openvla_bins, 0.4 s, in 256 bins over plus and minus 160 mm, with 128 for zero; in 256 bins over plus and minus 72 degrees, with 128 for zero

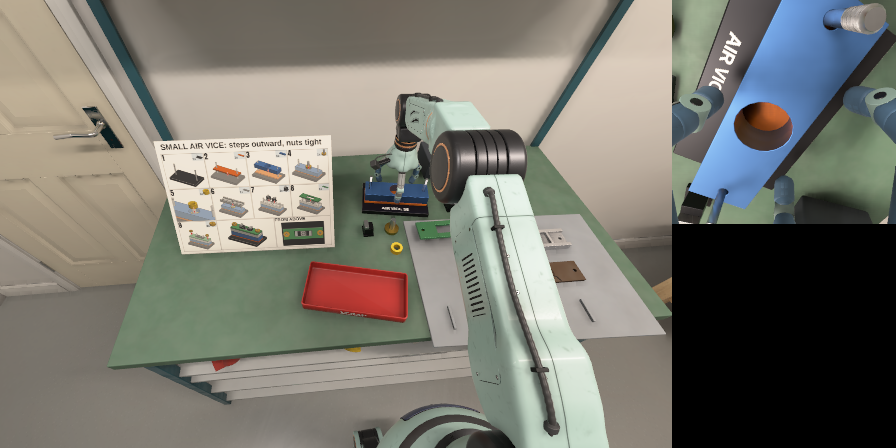R 184 -119 910, 0 61 79, 7 -79 61, 97, tips 0 -57 147, 49 28 147, -49 29 147. Base. Head -5 52. Camera 700, 0 -62 -79

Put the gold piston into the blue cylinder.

125 122 91 128 128 128 140 128 136 128 120 123 128 136 123 129 128 128 128 128 128
